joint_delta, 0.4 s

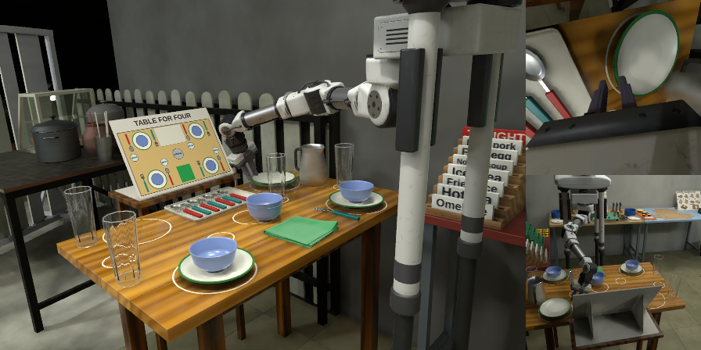R joints 29 90 -111 53 -101 83 26, 908 -143 804, 2 -43 -90, 2 -90 43, 22. Torso joints 634. Base. Camera -231 838 1216, 71 -65 -27, -68 -73 -5

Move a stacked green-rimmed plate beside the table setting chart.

R497504478512476506521500 B500500500
